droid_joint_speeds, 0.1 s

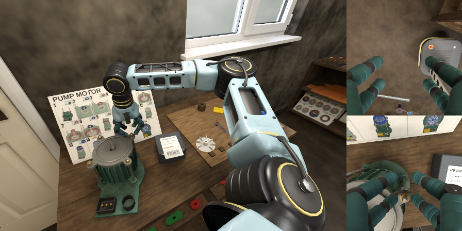R joints 114 57 -109 104 93 -85 163, 504 -277 188, 15 -8 -98, -47 -88 0, 19, tips 18 -17 131, 19 18 131, -19 18 131, -19 -17 131. L joints 129 102 -101 128 -79 115 -60, 303 400 241, 0 0 -100, 0 -100 0, 56, tips 19 36 131, 19 -36 131, -19 -37 131, -19 36 131. Torso joints 621. Base. Head -49 37. Camera 109 -65 575, 52 -60 -61, -76 -65 0

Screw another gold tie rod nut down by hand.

[0.01, 0.00, 0.01, 0.00, 0.01, -0.01, 0.00, 0.84, 0.000, 0.000, 0.000, 0.000, 0.000, 0.000, 0.000, 0.000, 0.000, 0.000, 0.000, 0.000, 0.00, 0.00, 0.00, 0.00, 0.00, 0.00, 0.00, 0.50, 0.000, 0.000, 0.000, 0.000, 0.000, 0.000, 0.000, 0.000, 0.000, 0.000, 0.000, 0.000, 0.000, 0.000, 0.000, 0.00, 0.00, 0.00]
